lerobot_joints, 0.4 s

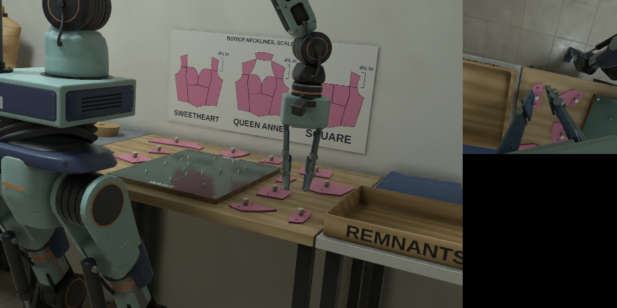R joints 77 46 15 104 -20 33 -78, 226 -443 99, -1 1 -100, -47 88 1, 30. Torso joints 395. Base. Camera -860 -854 417, 86 45 -23, 48 -87 7
{"j1.pos": 77.4, "j2.pos": 45.7, "j3.pos": 14.6, "j4.pos": 104.4, "j5.pos": -19.8, "j6.pos": 33.0, "j7.pos": -78.0, "grip.pos": 22, "t1.pos": 394.6, "forward.pos": 0.0, "left.pos": 0.0, "turn_left.pos": 0.0}

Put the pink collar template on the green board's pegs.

{"j1.pos": 73.7, "j2.pos": 50.3, "j3.pos": 14.4, "j4.pos": 99.8, "j5.pos": -20.9, "j6.pos": 32.6, "j7.pos": -76.5, "grip.pos": 22, "t1.pos": 394.0, "forward.pos": -0.1, "left.pos": 0.1, "turn_left.pos": 0.0}
